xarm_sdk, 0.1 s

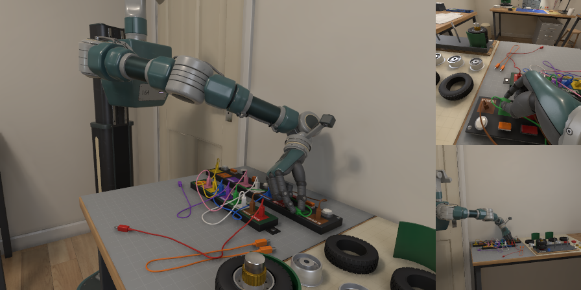R 673 -128 33, 44 -31 -84, -57 -82 0, 0, tips 16 35 125, 16 57 125, 6 44 74, -10 40 66, -22 39 60. Base. Camera 810 -708 293, -50 84 -21, 86 52 3
arm.set_servo_cartesian([673.2, -127.9, 32.6, 179.9, -32.7, -35.0])
arm.set_gripper_position(1)
arm.move_thumb(15.9, 35.3, 124.6)
arm.move_index(15.9, 57.2, 125.4)
arm.move_middle(6.3, 43.6, 73.7)
arm.move_ring(-10.2, 40.0, 65.8)
arm.move_little(-21.5, 38.9, 59.6)
base.move(0.0, 0.0, 0.0)

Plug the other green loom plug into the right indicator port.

arm.set_servo_cartesian([673.1, -128.2, 31.1, 179.7, -32.6, -34.9])
arm.set_gripper_position(3)
arm.move_thumb(16.0, 46.2, 122.0)
arm.move_index(17.8, 46.8, 122.8)
arm.move_middle(6.3, 43.5, 70.8)
arm.move_ring(-10.2, 39.8, 63.1)
arm.move_little(-20.7, 38.9, 56.8)
